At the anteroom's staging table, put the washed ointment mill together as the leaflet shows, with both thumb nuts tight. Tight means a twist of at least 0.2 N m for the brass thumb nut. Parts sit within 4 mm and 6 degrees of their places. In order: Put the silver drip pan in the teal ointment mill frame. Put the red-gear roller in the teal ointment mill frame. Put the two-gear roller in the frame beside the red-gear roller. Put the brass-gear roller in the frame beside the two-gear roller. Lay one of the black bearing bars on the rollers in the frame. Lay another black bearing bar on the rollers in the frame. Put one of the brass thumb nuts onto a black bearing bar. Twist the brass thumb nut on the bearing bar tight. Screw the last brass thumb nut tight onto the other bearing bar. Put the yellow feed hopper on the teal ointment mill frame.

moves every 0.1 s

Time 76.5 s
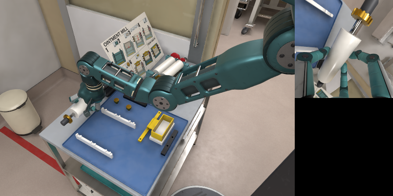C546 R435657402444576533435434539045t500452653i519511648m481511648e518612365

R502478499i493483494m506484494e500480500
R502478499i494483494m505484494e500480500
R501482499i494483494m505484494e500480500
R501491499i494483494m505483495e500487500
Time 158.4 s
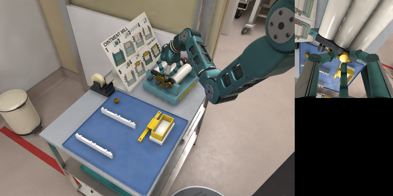C546 R527664452492600500584507446035t500474653i522513652m478513653e565620379

R500500502505446500500
R500500501505445500500
R500500500505445500500
R500499500504445500500t500506500i497498501m505497500
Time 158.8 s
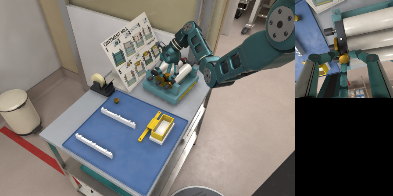C546 R527665452491600501596508527035t500474653i522513652m478513653e564613390

R500499501504446500500
R499499501i496498501
R500500500498515500500t500503499i496498499m504498499
R500500500496545500500t500508496i490494495m511494495
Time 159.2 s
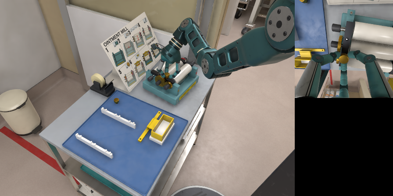C546 R527665453491600500591508541025t500480653i518510652m482511653e563608397

R500499499495554500500t500501500i498499500m503499500
R500499499495555501500
R500500499496555501500
R500501500496555500500t500493500i504503500m496502499
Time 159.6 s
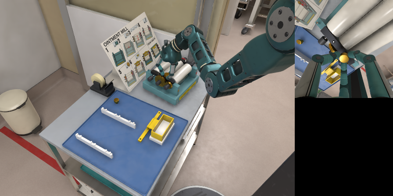C546 R527664452491600500591508460025t500480653i518511653m483510653e565618383

R499501500495555500500t500492499i505503499m495503499
R499500500498530500500i505503499m495503499
R500500500503485500500t500499500i502501500
R501500500505455499500
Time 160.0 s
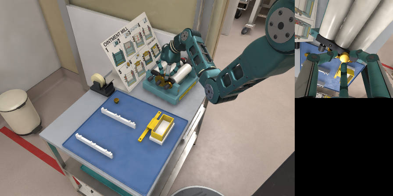C546 R527665452491600500584508446037t500473652i523513653m478513652e565620379

R501500501505446499500
R500500501505445500500
R500500501505445500500
R500499501504445500500t500506500i495497500m504498501
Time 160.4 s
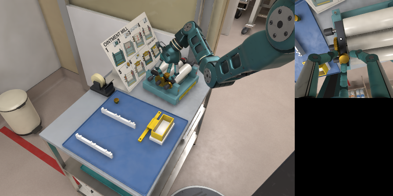C546 R527665452491600501596508527036t500474653i523513653m477513652e564613390

R500499500504446500500m509495501
R499500500503460500500t500506500i495497500
R499501500501485500500t500506500i495497500
R499500500499513500500t500503499i495497498m506497497
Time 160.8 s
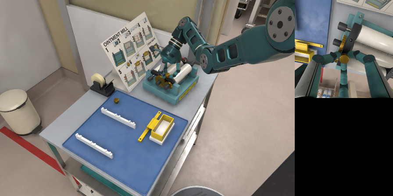C546 R527664452491600501576507564024t500481653i518510653m482510654e561605400

R500501500497537500500t500513493i482490490m519489488
R500501500495549500500t500521487i472484480m530483478
R500500500495553500500t500519489i476486484m526485482
R500500500496553500500t500523486i471483478m531482477
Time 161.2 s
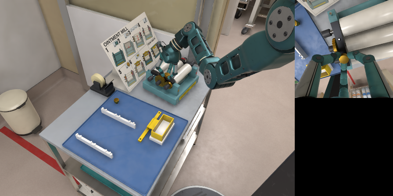C546 R527665453492600500600508497020t500482652i516509652m484509653e564614390

R500499499496553501500t500527483i467481474m535480472
R500499499496553501500t500528482i466480472m536479470
R500499499495553501500
R499499499497542501500
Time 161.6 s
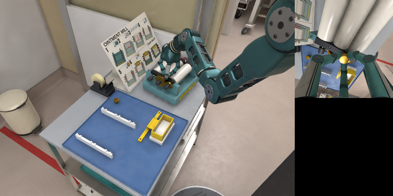C546 R527665453491600500569506428019t500483651i515509651m484509653e564620379

R499499499499520501500
R499499499500506500500
hold
hold
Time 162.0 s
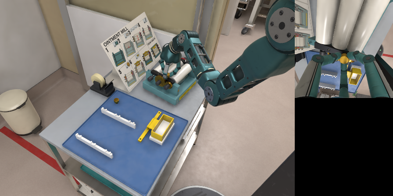C546 R527665453491600501562506422019t500483651i515509651m483510653e564621377

R499499498500500500500t500514493i481489489m521488488
R499499498500496500500t500499500i499500500m501500500
R499500498502478500500i501500500m499500500
R499500498503459500500t500499500i501500500m499501500
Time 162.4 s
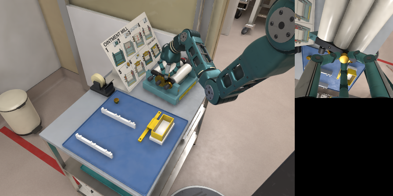C546 R527665452491600501579507439024t500481652i518510652m482510653e564620378

R500500499504449500500t500499499i501500499m499501499
R500500501505446500500t500498500i500500501m504498499
R500500501505446500500t500505499i492495497m509495496
R499500501504450500500t500517492i477487487m523487486
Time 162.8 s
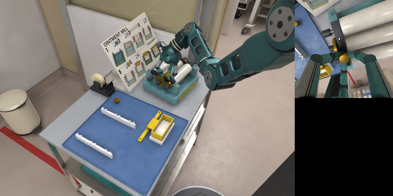C546 R527665452491600501598508516023t500481651i518511652m484509652e565614389

R499499501502472501500t500527485i466480474m534481474
R499499501500499501500t500527483i464479471m536479470
R500499502498525500500t500526484
R500499501496543499500m535480471
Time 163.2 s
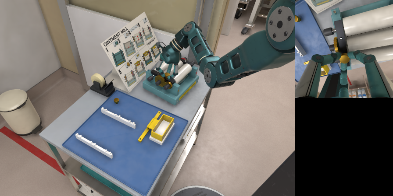C546 R527665452491600500599509506020t500483650i517510652m485509651e564613390

R500499501496552500500
R500499501496553500500
R501500501496553501500
R501500500496549501500
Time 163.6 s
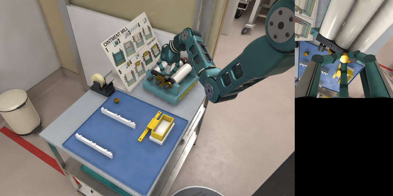C546 R527665452491600500575507434019t500483651i517510651m485508651e565620379

R500500500498531501500
R500500500499512500500
hold
hold
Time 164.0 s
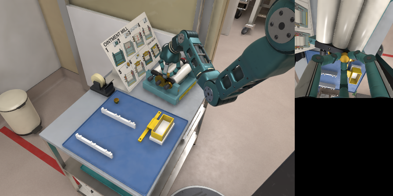C546 R527665452491600500562506422019t500483650i518510652m486508651e564621377

Rt500520489i471484481m528485481
Rt500507497i489494495m510494495
Rt500499500i500500501m499500500
Rt500499500i501500500
Rt500499500i501501500m499501500
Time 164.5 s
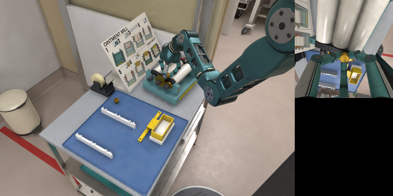C546 R527664452491600500562506422024t500481651i519511653m484509652e564621377

Rt500499499i502501499m499501499
R500501500t500495500i505503500m494503500
Rt500492500i506503500m492505500
Rt500492501i503502500m493504501
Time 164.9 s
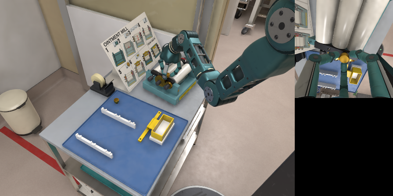C546 R527665452491600500561506421034t500476651i523513652m479512652e564621377

Rt500496501i501501500
R500497500
R499486500
R497474500502499500500t500498500i502501500m498501500
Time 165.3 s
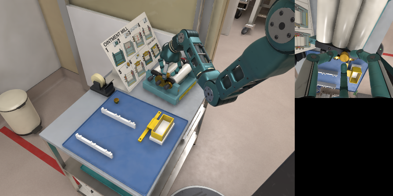C546 R527662452491600500561506421040t500472652i524514652m475514652e564621377

R486474500506494501500
R475481500510490502500
R469486499512487502500
R465488497512486502500
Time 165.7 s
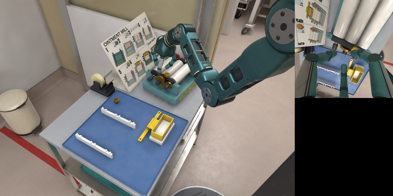C546 R518653453488598512571517432044t500470652i526515652m474515652e561621376

R463491497511486502500
R462494496510485501500
R459496494508484500500
R457498493507484498500
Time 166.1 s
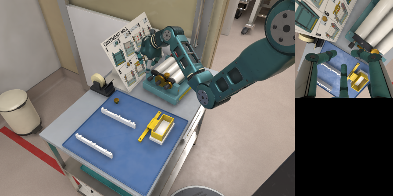C546 R500650451483596524584527453044t500470652i526515652m474515652e556620375

R455500491505483496500
R455500489503483495500
R455501487501483494500
R457501486499484493500
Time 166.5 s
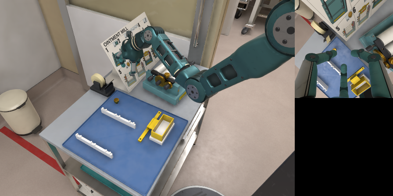C546 R480650446484596524595521478044t500470652i526515652m474515652e546615378

R460499486498485492500
R465498486497487491500
R474498488497490493500
R482498492497493495500
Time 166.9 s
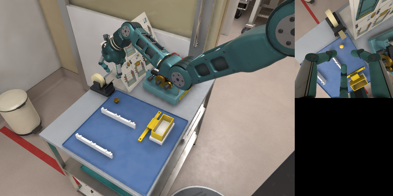C546 R465650440492598518600508496044t500470652i526515652m474515652e534606383

R491499496
R497499498
R500500500500500500500
hold
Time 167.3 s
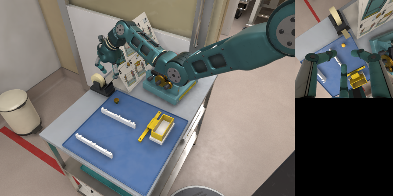C546 R463650439494598516600506499044t500470652i526515652m474515652e531603384

R500500500
hold
hold
R501503500
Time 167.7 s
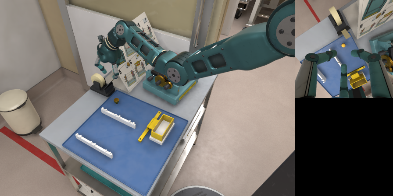C546 R463650439494598517600506499044t500470652i526515652m474515652e531603384

R501509500e500509500
R500516500e500517500
R500521500e500521500
R499525501e500521500
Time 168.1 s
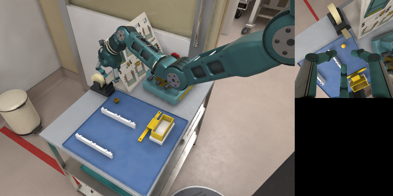C546 R463656439494598517600506499044t500470652i526515652m474515652e531609384

R500525500e500521500
R500521500e500521500
R500521500e500521500
R500521500e500521500
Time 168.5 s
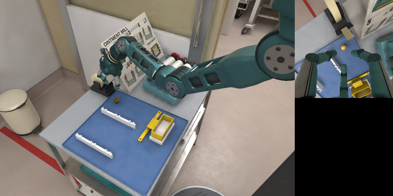C546 R463667439494598516600506499044t500470652i526515652m474515652e531619384

R500520500e500521500
R500520500e500521500
R500521500e500521500
R500521500e500521500
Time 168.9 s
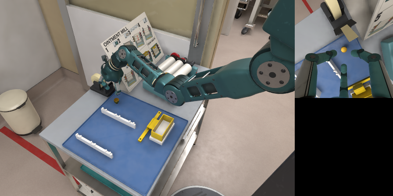C546 R463676439494598516600506499044t500470652i526515652m474515652e531628384

R501519500e500521500
R501519500e500520500
R500519500e500519500
R500515500e499519500
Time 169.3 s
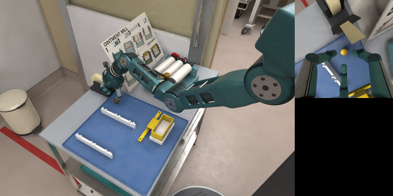C546 R463685439494598516600506499044t500470652i526515652m474515652e531637384

R500508500e499515501
R500503500
hold
hold
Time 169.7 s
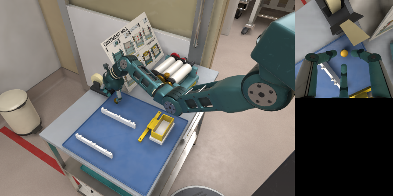C546 R463687439494598517600506499044t500470652i526515652m474515652e531641384

hold
R500509500
R500516501
R501518501
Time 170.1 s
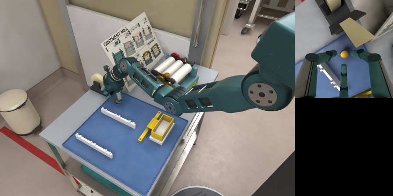C546 R463690439494598516600506499044t500470652i526515652m474515652e531641384

R501517501
R500515500
R500512500
hold
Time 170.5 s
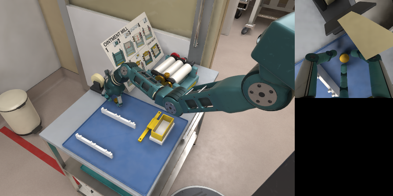C546 R463697439494598516600506499044t500470652i526515652m474515652e531641384

R500502500
hold
Rt500505500i496498500m505497500
Rt500510500i491495500m509495500
Rt500511500i490494500m510494500
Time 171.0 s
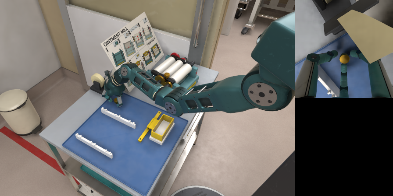C546 R463697439494598516600506499036t500474652i523513652m477513653e532641384

Rt500502500i498499500m502499500
Rt500508497i489494495m511494495
Rt500517491i478487486m522487486
Rt500526485i468481476m533481476
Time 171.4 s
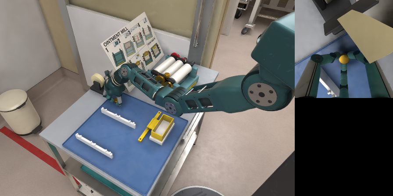C546 R463697439494598516600506499022t500481651i517510651m483510651e532641384

Rt500526484i467481475m533481474
R500492500t500526484i467481474m533481474
R500479500
R500474500
